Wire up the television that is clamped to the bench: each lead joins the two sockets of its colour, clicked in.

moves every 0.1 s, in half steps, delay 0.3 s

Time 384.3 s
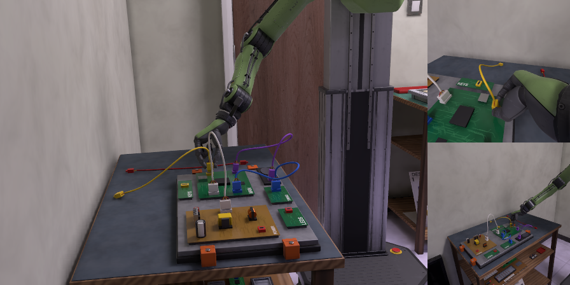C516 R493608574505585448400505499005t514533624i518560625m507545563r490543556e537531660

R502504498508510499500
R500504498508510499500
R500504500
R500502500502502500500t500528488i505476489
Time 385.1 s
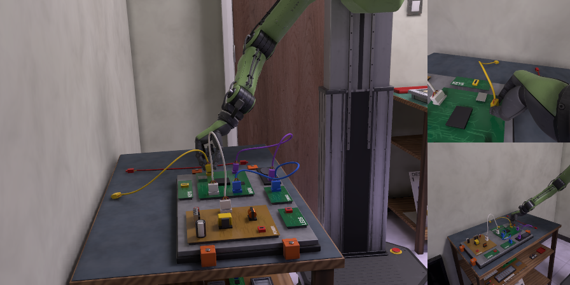C516 R493610574501588453400505507004t520533625i515561625m507545563r490543556e539532657

R498502500498500500500
R500502500498498500500t498526489
R500502500496496500500
R502502500496492500500
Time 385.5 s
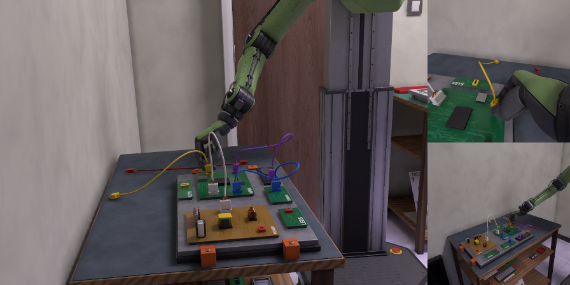C516 R492610574501588452400505507004t520534625i515561625m507545563r490543556e539532657

R500502500494488499500
R500502498494488499500
R498502498496500498500
R498502498500514496500t498526489i505474488
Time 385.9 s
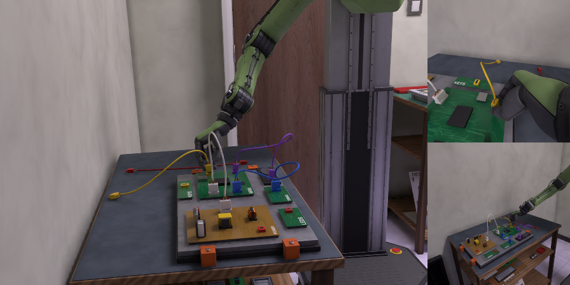C516 R493610574503587450400505503004t518534624i515561625m507545563r490543556e539532658

R498502498501522494500
R500502498501520494500
R498504498498506498500
R498504500496492500500
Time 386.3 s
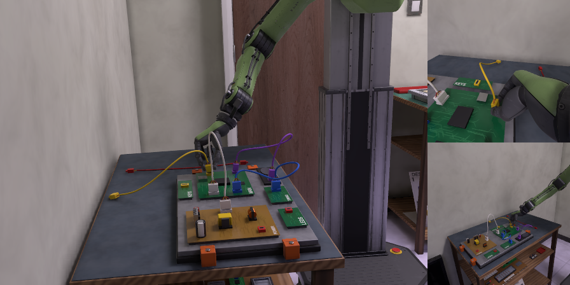C516 R493610574502586448401507507005t517533624i516561625m507545563r490543556e539532658

R498506502496488502500
R498506502498490502500
hold
R498506500500496500500
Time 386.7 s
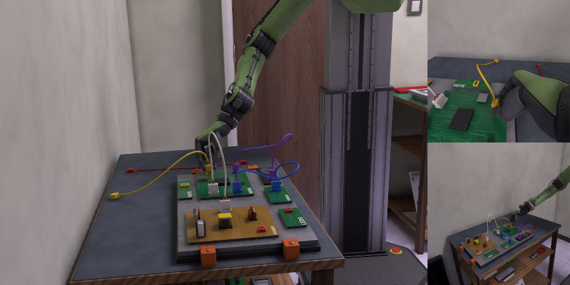C516 R493610574504584446401508506004t516534624i516561625m507545563r490543556e539532658

hold
hold
hold
R498504498
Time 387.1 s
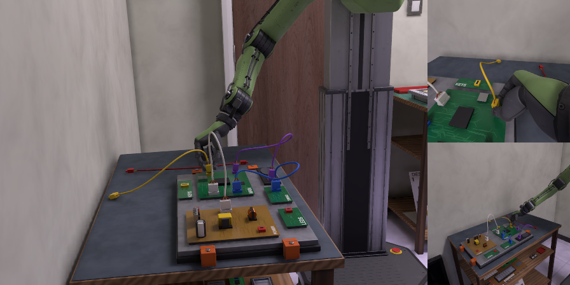C516 R493610574505584446400508503004t516534624i516561625m507545563r490543556e538532659

hold
hold
hold
hold
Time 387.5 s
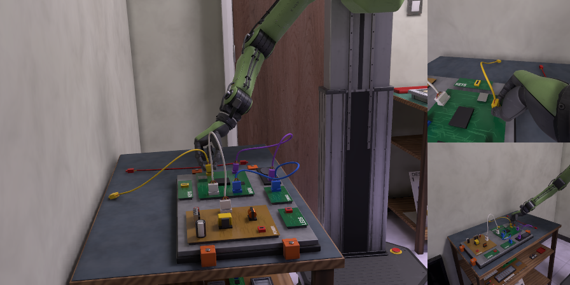C516 R493610574505584446400508503004t516534624i516561625m507545563r490543556e538532659

R498504500498494500500
R498502500496490502500
R496502502496486502500
R496502502496484502500
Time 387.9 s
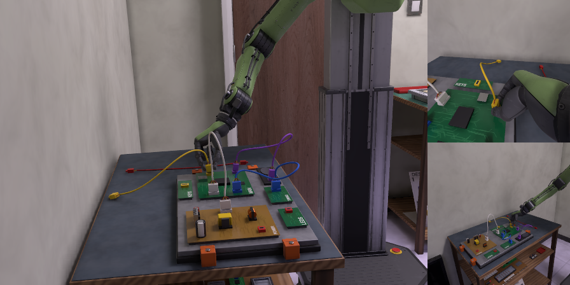C516 R493610574505584446400508503004t516534624i516561625m507545563r490543556e538532659

R496502502496488502500
R496504500
R496504500
R496504500500502500500
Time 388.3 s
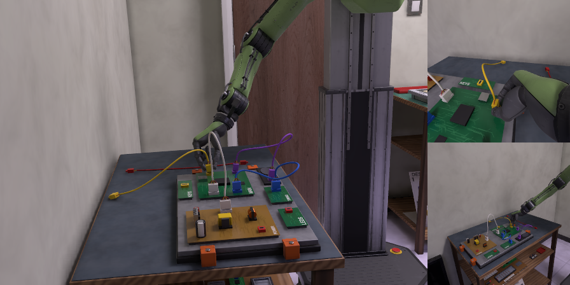C516 R492610574510582443401506492005t516533624i516561625m507545563r490543556e537531661

R494504499500500500500
R496504500498496500500
R496504500500498500500
R498506500502502500500
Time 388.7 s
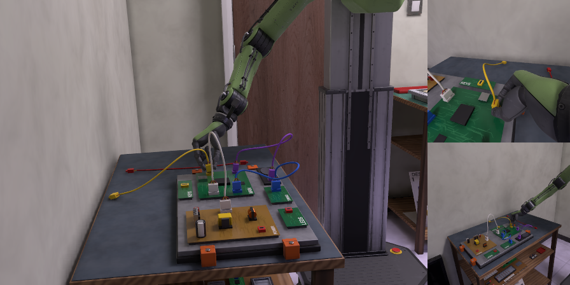C516 R492610574510582443401507492005t516533624i516561625m507545563r490543556e537531661

R498506498502504500500
hold
hold
hold
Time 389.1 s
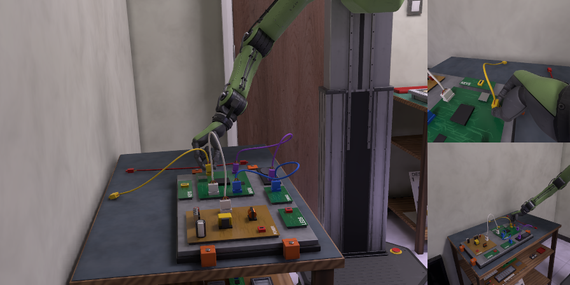C516 R492610574510582443401506492005t516533624i516561625m507545563r490543556e537531661

R498506500502500500500t501532486i505471486
R498506498506502503500t502537482i506466482
R500506498510504503500t502538481i506465481
R502506498514508504500
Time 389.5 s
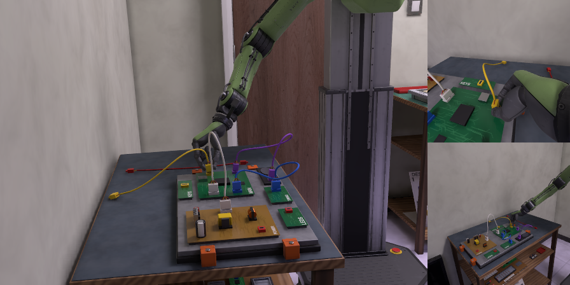C516 R492610574510582443401506492005t516533624i516560625m507545563r490543556e537531661

R502508498514510502500t503538481
R500508500508500503500
R496510502502486504500
R498512502504492502500
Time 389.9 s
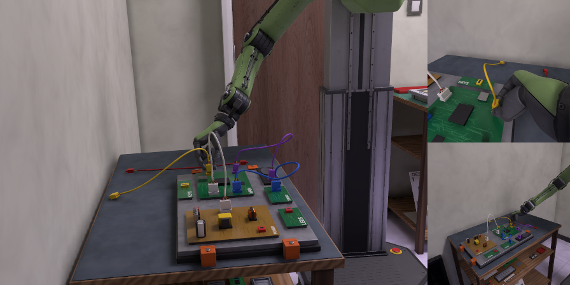C516 R493610574505586449400504497004t514534624i517561625m507545563r490543556e538532659

R500512502508508501500
R500512500508508499500t506538481
R500514502504498500500
hold
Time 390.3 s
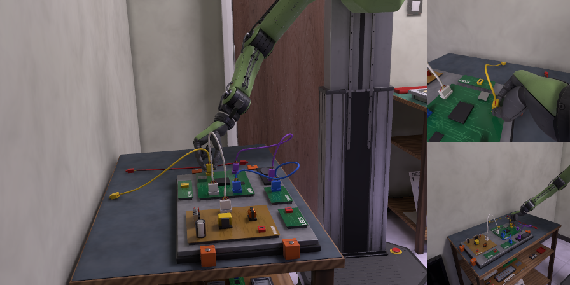C516 R493610574506587450400503493004t514534624i517561625m507545563r490543556e538531659

hold
hold
R498508500500500500500
R498504500
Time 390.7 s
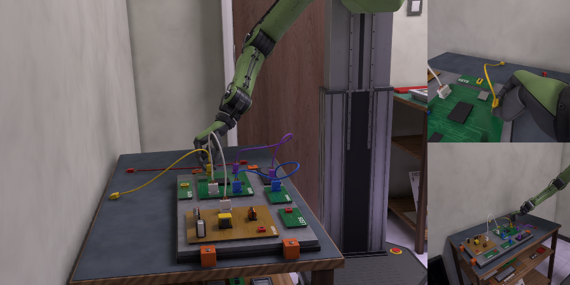C516 R493610574505587452400502494004t515534624i517561625m507545563r490543556e538532659

R498500500498504498500
R496498500498508498500
R496498500498512498500
R498496500500514498500
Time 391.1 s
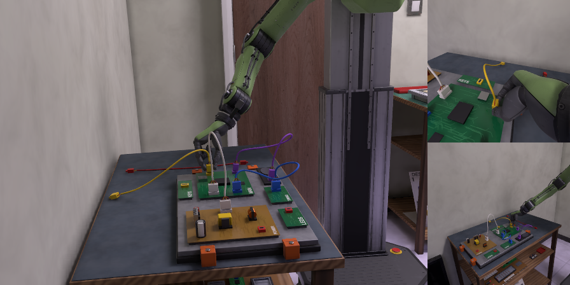C516 R493610574505587451400502494004t515534624i517561625m507545563r490543556e538531659

R498498500500510498500
hold
Rt508538481i506465481
hold
